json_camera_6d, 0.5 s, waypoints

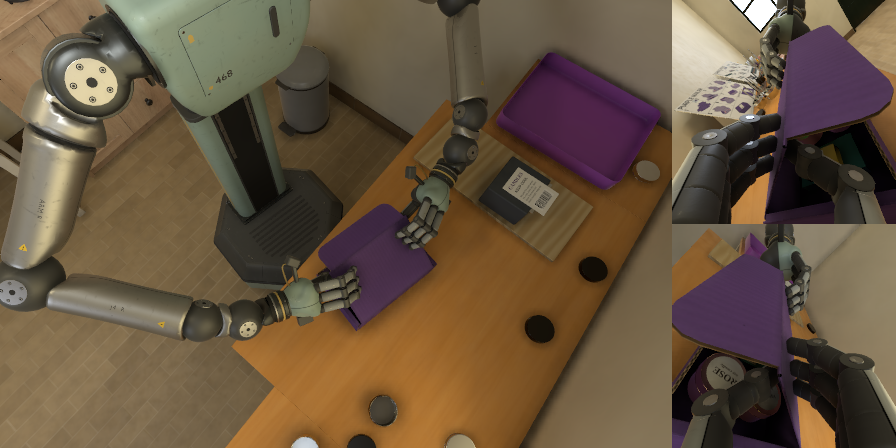R 30 116 844, 89 -29 36, 42 20 -88, 2, tips 0 -9 141, 23 10 144, 0 11 145, -23 13 145. L 150 28 879, -56 83 -7, -43 -21 88, 1, tips 0 7 140, 23 -11 144, 0 -12 145, -23 -14 145. Base. Camera 957, 0 -36 -93
{"right": {"position": [0.030, 0.116, 0.844], "rotation": [-0.185, -0.937, -0.297, 0.422, 0.197, -0.885], "gripper": 0.002, "thumb": [0.000, -0.009, 0.141], "index": [0.023, 0.010, 0.144], "middle": [0.000, 0.011, 0.145], "ring": [-0.023, 0.013, 0.145]}, "left": {"position": [0.150, 0.028, 0.879], "rotation": [-0.712, -0.524, -0.468, -0.425, -0.208, 0.881], "gripper": 0.001, "thumb": [0.000, 0.007, 0.140], "index": [0.023, -0.011, 0.144], "middle": [0.000, -0.012, 0.145], "ring": [-0.023, -0.014, 0.145]}, "base": [0.000, 0.000, 0.000]}

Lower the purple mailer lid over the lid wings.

{"right": {"position": [0.033, 0.113, 0.856], "rotation": [-0.209, -0.945, -0.252, 0.395, 0.155, -0.906], "gripper": 0.000, "thumb": [0.000, 0.007, 0.133], "index": [0.023, 0.003, 0.142], "middle": [0.000, 0.002, 0.141], "ring": [-0.023, 0.002, 0.142]}, "left": {"position": [0.141, 0.034, 0.888], "rotation": [-0.726, -0.544, -0.421, -0.399, -0.166, 0.902], "gripper": 0.000, "thumb": [0.000, -0.007, 0.134], "index": [0.023, -0.005, 0.142], "middle": [0.000, -0.002, 0.141], "ring": [-0.023, -0.002, 0.141]}, "base": [0.000, 0.000, 0.000]}
